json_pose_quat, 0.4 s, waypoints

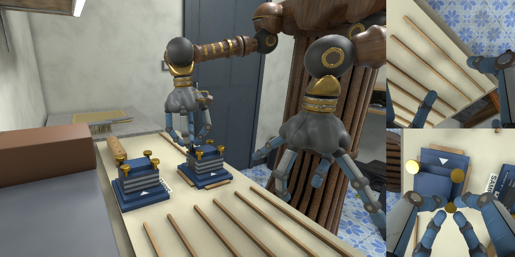R 663 82 130, -9 8 -99, 85 -52 -12, 25, tips 0 -23 177, 22 1 177, -2 22 177, -23 -2 178. L 531 409 115, 0 0 -100, -100 -6 0, 88, tips 0 54 179, 146 0 158, 0 -54 179, -146 0 157. Camera 951 688 391, -42 -85 -31, -90 44 2
{"right": {"position": [0.663, 0.082, 0.130], "rotation": [0.057, -0.871, -0.487, 0.018], "gripper": 0.025, "thumb": [0.000, -0.023, 0.177], "index": [0.022, 0.001, 0.177], "middle": [-0.002, 0.022, 0.177], "ring": [-0.023, -0.002, 0.178]}, "left": {"position": [0.531, 0.409, 0.115], "rotation": [0.001, 0.727, -0.686, 0.002], "gripper": 0.088, "thumb": [0.000, 0.054, 0.179], "index": [0.146, 0.000, 0.158], "middle": [0.000, -0.054, 0.179], "ring": [-0.146, 0.000, 0.157]}}

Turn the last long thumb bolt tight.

{"right": {"position": [0.663, 0.082, 0.132], "rotation": [0.062, -0.699, -0.712, 0.001], "gripper": 0.030, "thumb": [0.000, -0.025, 0.178], "index": [0.025, 0.000, 0.179], "middle": [-0.001, 0.025, 0.179], "ring": [-0.025, 0.000, 0.179]}, "left": {"thumb": [0.000, 0.055, 0.179], "index": [0.146, 0.000, 0.157], "ring": [-0.146, 0.000, 0.158]}}
